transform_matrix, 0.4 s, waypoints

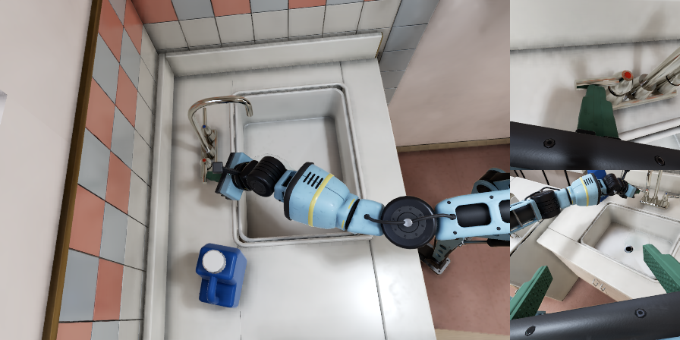R 426 89 1306, -5 82 -57, 100 3 -4, 110. L 642 676 918, 69 36 -63, 46 -89 0, 0. Camera 260 772 1827, 32 -19 -93, -68 -73 -8
right matrix: 0.015 0.999 -0.050 0.426 0.576 0.032 0.817 0.089 0.817 -0.041 -0.575 1.306; gripper: 0.110
left matrix: 0.553 0.461 0.694 0.642 0.291 -0.888 0.357 0.676 0.780 0.005 -0.625 0.918; gripper: 0.000

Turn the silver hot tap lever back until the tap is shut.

right matrix: 0.016 0.999 -0.051 0.427 0.577 0.032 0.816 0.090 0.817 -0.042 -0.576 1.305
left matrix: 0.549 0.467 0.693 0.609 0.286 -0.884 0.369 0.659 0.785 -0.004 -0.619 0.954; gripper: 0.042
